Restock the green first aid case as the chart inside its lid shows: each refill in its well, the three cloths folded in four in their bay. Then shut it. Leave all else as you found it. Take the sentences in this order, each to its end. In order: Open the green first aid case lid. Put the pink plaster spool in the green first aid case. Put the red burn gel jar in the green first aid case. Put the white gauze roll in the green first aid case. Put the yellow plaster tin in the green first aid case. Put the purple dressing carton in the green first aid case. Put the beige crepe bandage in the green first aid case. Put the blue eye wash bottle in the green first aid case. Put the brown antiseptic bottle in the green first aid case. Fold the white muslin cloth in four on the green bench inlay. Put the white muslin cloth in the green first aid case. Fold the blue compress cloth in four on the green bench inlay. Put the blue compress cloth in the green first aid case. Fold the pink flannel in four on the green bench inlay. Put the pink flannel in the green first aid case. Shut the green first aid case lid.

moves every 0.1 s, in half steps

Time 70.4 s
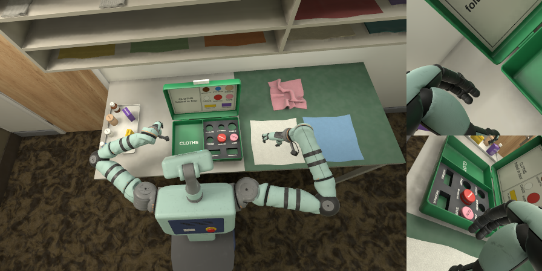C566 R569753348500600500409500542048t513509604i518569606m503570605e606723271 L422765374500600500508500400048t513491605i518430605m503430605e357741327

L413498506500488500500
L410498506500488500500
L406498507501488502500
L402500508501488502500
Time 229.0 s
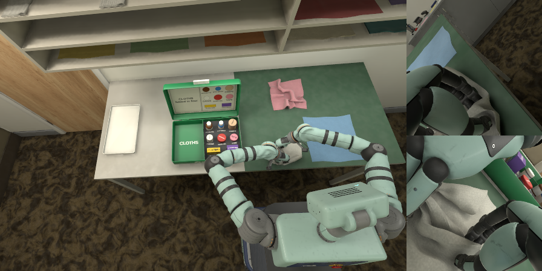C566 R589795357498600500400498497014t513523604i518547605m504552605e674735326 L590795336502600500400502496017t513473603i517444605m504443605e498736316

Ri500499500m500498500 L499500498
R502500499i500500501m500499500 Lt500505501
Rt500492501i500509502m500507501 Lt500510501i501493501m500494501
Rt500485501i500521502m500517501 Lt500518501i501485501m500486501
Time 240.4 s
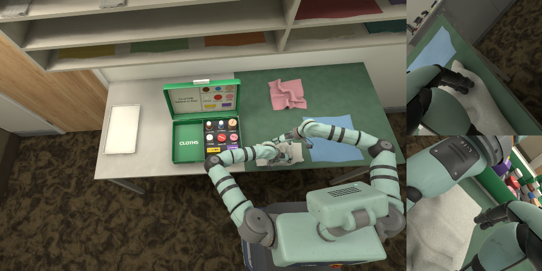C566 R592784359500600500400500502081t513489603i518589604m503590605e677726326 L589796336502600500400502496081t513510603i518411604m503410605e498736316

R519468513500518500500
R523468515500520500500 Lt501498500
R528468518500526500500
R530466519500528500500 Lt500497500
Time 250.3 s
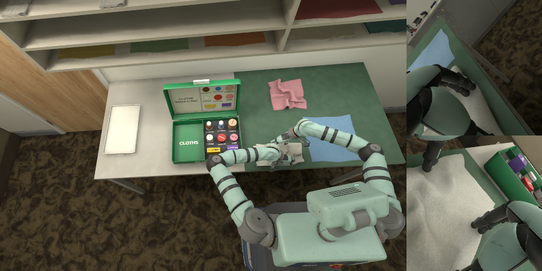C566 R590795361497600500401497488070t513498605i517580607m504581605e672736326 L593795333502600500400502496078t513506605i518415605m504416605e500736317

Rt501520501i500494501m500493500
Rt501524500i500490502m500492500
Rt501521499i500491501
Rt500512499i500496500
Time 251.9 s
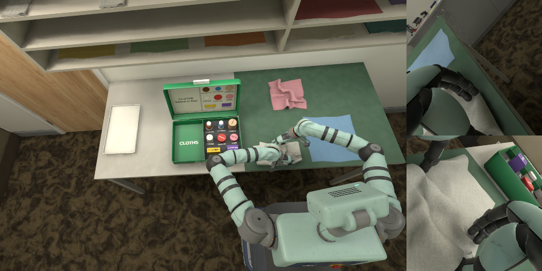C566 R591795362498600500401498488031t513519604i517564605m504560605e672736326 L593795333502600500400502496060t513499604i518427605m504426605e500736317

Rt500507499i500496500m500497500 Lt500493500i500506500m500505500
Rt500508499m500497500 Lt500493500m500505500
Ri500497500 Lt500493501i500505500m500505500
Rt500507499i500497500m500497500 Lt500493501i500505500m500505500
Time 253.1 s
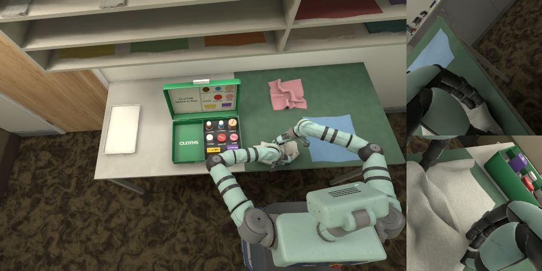C566 R590795362497600500401497488012t513530603i517557604m504553605e672736326 L592795333501600500400501496039t512494605i518445605m504441605e500736317

Rt500503500i500498500m500499500 Li500505500m500505500
Rm500499500 Lt500494500i500505500m500505500
Ri500498500m500499500 Lt500494500i500506500m500505500
Rt500502500i500497500m500498500 Lt500494500i500506500m500506500
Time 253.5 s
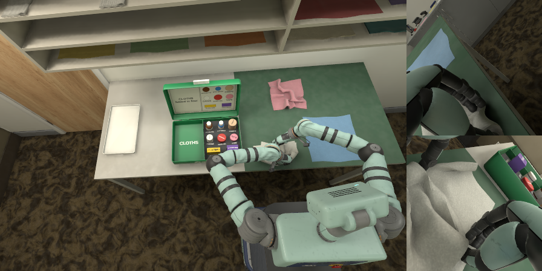C566 R590795362497600500401497488009t513532603i517556605m504552605e672736326 L593795333502600500400502496031t512492605i518450606m504446606e500736317

Lt501493500i500507500m500506500
Rt500502499i500496499 L500502497t501493500i500508499m500506500
Rt500503499m500498499 Lt500493500i500504499m500506500
Lt500492500m500506500
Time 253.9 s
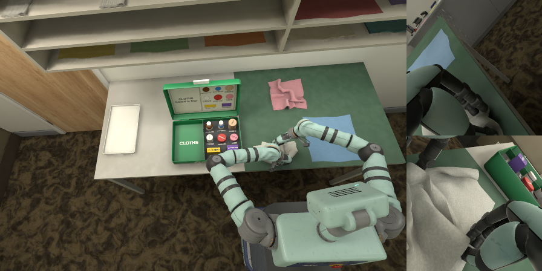C566 R590795362497600500401497488006t514534603i517553604m504550604e672736326 L593795333502600500400502496021t512488605i518456606m504452606e500736317

Rm500498500 Lm500506500
Lt501491500m500507499
Lt501496500m500507499
Lm500507499
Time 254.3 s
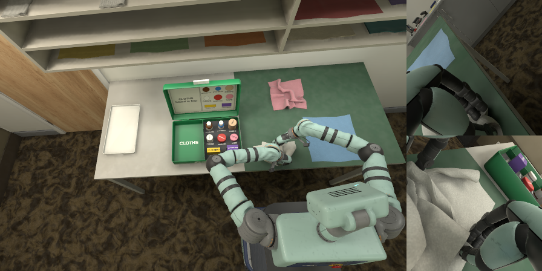C566 R590795361498600500401497488005t514534603i517553604m504549605e672736326 L593795333502600500400502496016t512486605i518456606m504459606e500736317

Lt501490499i500504499m500502499
Lt501486498i499506498m500501498
Lt501484497i499507498m500502498
hold
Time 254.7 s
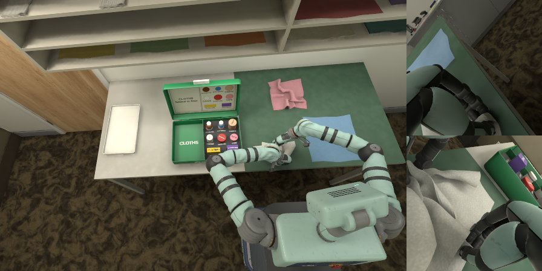C566 R590795361498600500401498488005t514534603i517553604m504549605e672736326 L592795333501600500400501496007t512480604i517460605m504461604e500736317

hold
Li500504499
hold
hold
Lt501490498i500504498m500502499
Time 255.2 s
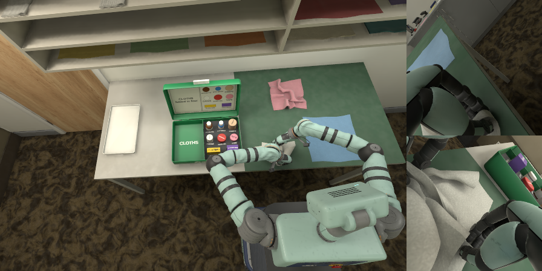C566 R590795361497600500401497488004t514534602i517553604m504549605e672736326 L593795333502600500400502496005t512478604i517461604m504461604e500736317

hold
Rt500504499i500498500m500498499 Lt502488498i499505498m500503499
Rt501512495i500492498m500495498 Lt503479494i498510495m500506498
Rt502521490i500486495m500492496 Lt504469488i498516491m501509495
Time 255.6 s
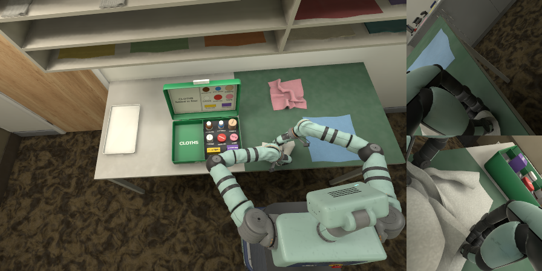C566 R591795361498600500401498488000t514537602i517550603m504548604e672736326 L593795333502600500400502496002t512477604i518462604m503462604e500736317

Rt502520490i500487495m500492497 Lt504469487i497517490m502510495
Rm500492497 Lt504469487i496517490
Rt502519490i499487495 Lt504469487i497518490
Rt502520489m501491496 Lt504469487
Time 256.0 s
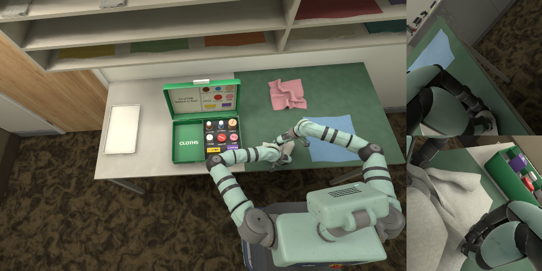C566 R591795361498600500401498488000t514538602i517550604m503547604e672736326 L593795333502600500400502496001t512476604i518463604m503462605e500736317

Ri499486494 Lt504468487
Li497517490
hold
hold
R499494498 L500500497
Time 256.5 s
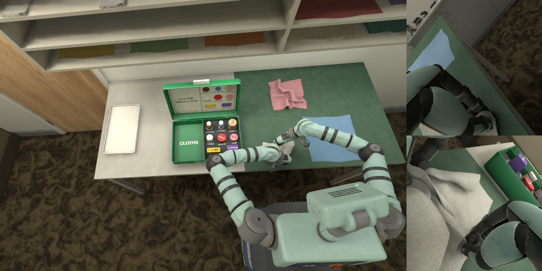C566 R590795361498600500401498488000t513538602i516550604m505547604e672736326 L593795333501600500400502496001t512475604i518463604m503462605e500736317

R499490498500502500500 L500494497
R500482500 L500486497
R502476499500502497500 L500478497
R502474496 L500474497
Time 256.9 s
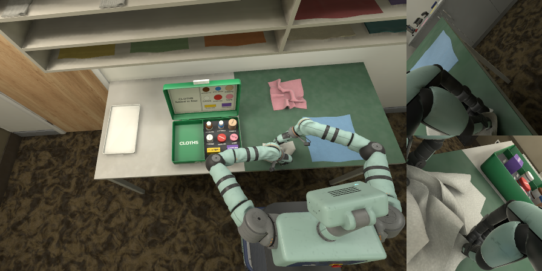C566 R591792362499600500401499489000t513538602i516550604m505546604e673734327 L592792333502600500400502496000t512474604i518463604m503462606e499734317

R499472496500502500500e498480504 L499474496501500502500
R499474498500502500500 L497474497500500503500
R502474499500502497500 L499474498
R500478497 L500480497
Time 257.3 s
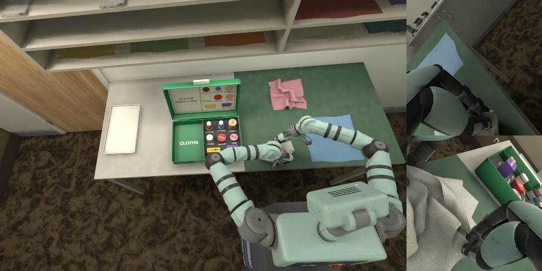C566 R591786362500600500400500490000t513538602i516550604m505546604e673729327 L592787333500600500400500496000t512474604i518463604m503462606e499730317

R500484497500502500500 L500484497
R500490497
hold
L500496497
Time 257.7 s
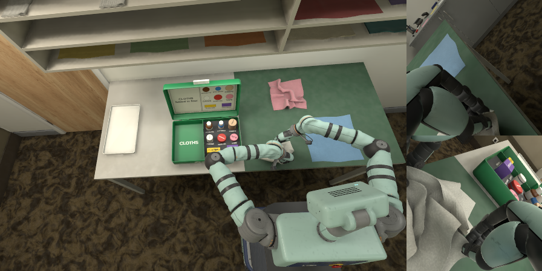C566 R590785361500600500400500491000t513538602i516550604m505546604e674728327 L592785333500600500400500496000t512474604i518463604m503462606e499729318

hold
hold
R500490500 L500492497
R498484501500502500500 L499484496
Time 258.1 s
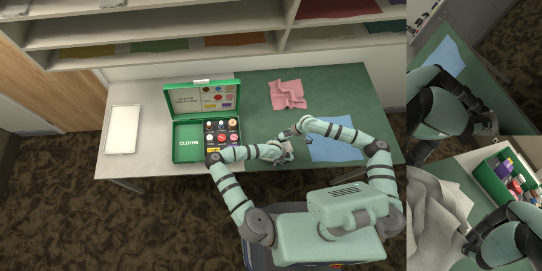C566 R590784362500600500400500491000t513538602i516550604m505546604e674728327 L592784333500600500400500496000t512474604i518463604m503462606e498728318

R497476503 L496476495
R497468503502504499500 L496470495
R498464504 L496466495
R497464505500502500500 L497464497
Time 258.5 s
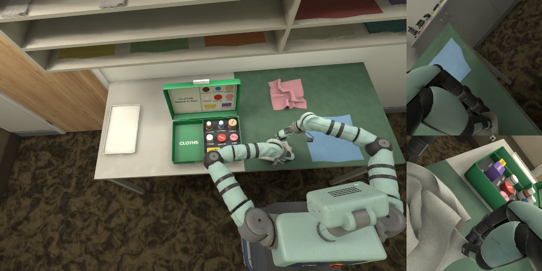C566 R590778363500600500400500494000t513538602i516550604m505546604e673724328 L591778332500600500400500496000t512474604i518463604m503462606e497724317

R495464507 L496464498
R495462507500502500500 L496462498
R495460507 L494462500
R495458507500502500500 L494460502
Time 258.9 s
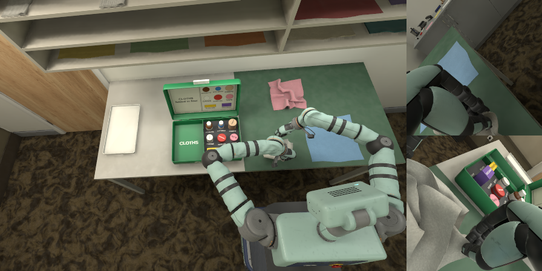C566 R588770365500600500400500495000t513538602i516550604m505546604e672720328 L590770333500600500400500496000t512474604i518463604m503462606e496719317

R495458507500502500500 L494458502
R494458508 L493458504
R494458508500502500500 L492458507
R494458508 L494458508
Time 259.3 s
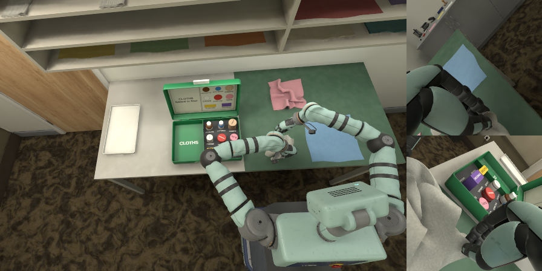C566 R587761367500600500400500496000t513538602i516550604m505546604e670716329 L588761335501600500400501496000t512474604i518463604m503462606e495714316

R494464505e489480502 L494464505
R495472504 L497474503
R498484501 L498486501
hold
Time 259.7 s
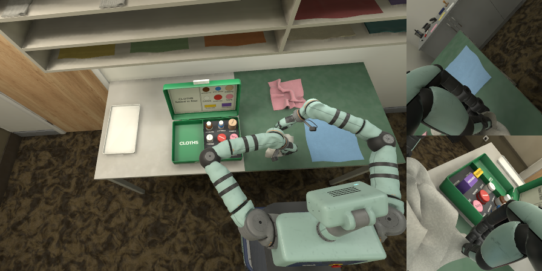C566 R586756368500600500400500496000t513538602i516550604m505546604e669712329 L587757336500600500400500496000t512474604i518463604m503462606e494711316

L500496497
hold
hold
hold
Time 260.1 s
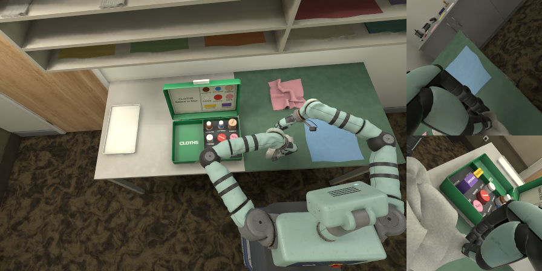C566 R586756368500600500400500496000t513538602i516550604m505546604e669712329 L587756336500600500400500496000t512474604i518463604m503462606e494711316

hold
hold
hold
hold
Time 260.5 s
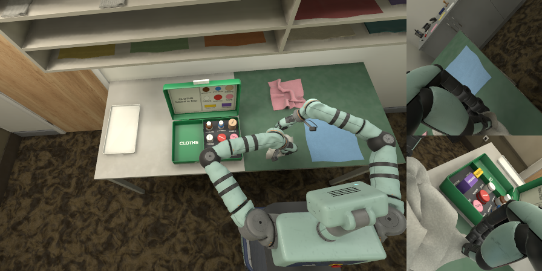C566 R586756368500600500400500496000t513538602i516550604m505546604e669712329 L587756336500600500400500496000t512474604i518463604m503462606e494711316

hold
hold
hold
hold
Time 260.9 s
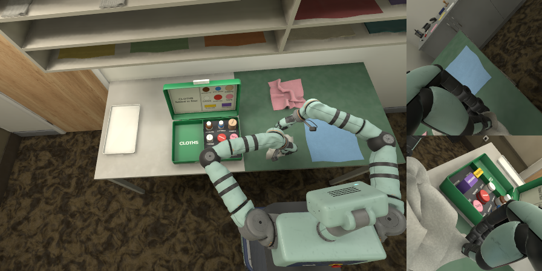C566 R586756368500600500400500496000t513538602i516550604m505546604e669712329 L587756336500600500400500496000t512474604i518463604m503462606e494711316

hold
hold
hold
hold
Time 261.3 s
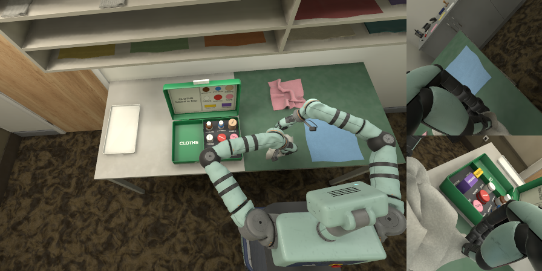C566 R586756368500600500400500496000t513538602i516550604m505546604e669712329 L587756336500600500400500496000t512474604i518463604m503462606e494711316

hold
hold
hold
R500488500 L500490497
R498478501 L500480497
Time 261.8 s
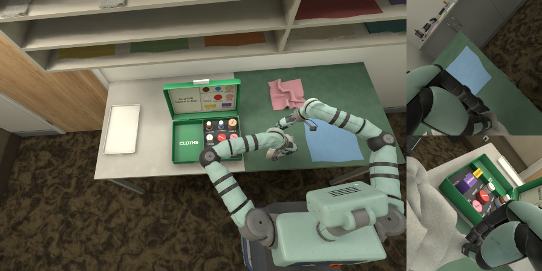C566 R586755368500600500400500496000t513538602i516550604m505546604e669712329 L587755336500600500400500496000t512474604i518463604m503462606e494711316

R495470504 L497470497
R494462508 L495462497
R491458508 L490460498
R489458509 L489460499
